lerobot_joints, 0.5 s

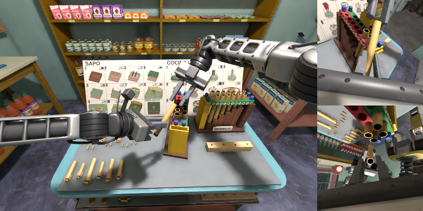R joints 96 17 -108 46 -29 97 57, 496 -64 275, -51 53 -68, -55 -81 -21, 27. L joints 73 46 -94 121 -148 25 -125, 444 -9 220, 46 -77 -44, -80 -58 16, 16. Torso joints 477. Base. Head 0 39. Camera 126 0 551, 78 0 -63, 0 -100 0
{"right_j1.pos": 96.4, "right_j2.pos": 16.6, "right_j3.pos": -107.8, "right_j4.pos": 46.2, "right_j5.pos": -29.3, "right_j6.pos": 97.0, "right_j7.pos": 56.7, "right_grip.pos": 25, "left_j1.pos": 73.5, "left_j2.pos": 46.1, "left_j3.pos": -94.0, "left_j4.pos": 120.7, "left_j5.pos": -148.0, "left_j6.pos": 24.7, "left_j7.pos": -124.9, "left_grip.pos": 14, "t1.pos": 477.0, "forward.pos": 0.0, "left.pos": 0.0, "turn_left.pos": 0.0, "pan.pos": 0.0, "tilt.pos": 38.9}

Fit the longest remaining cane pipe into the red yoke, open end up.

{"right_j1.pos": 95.6, "right_j2.pos": 17.6, "right_j3.pos": -107.9, "right_j4.pos": 50.8, "right_j5.pos": -29.5, "right_j6.pos": 93.4, "right_j7.pos": 58.1, "right_grip.pos": 25, "left_j1.pos": 73.4, "left_j2.pos": 46.1, "left_j3.pos": -94.0, "left_j4.pos": 120.7, "left_j5.pos": -148.0, "left_j6.pos": 24.7, "left_j7.pos": -124.9, "left_grip.pos": 10, "t1.pos": 477.0, "forward.pos": 0.0, "left.pos": 0.0, "turn_left.pos": 0.0, "pan.pos": 0.0, "tilt.pos": 38.9}
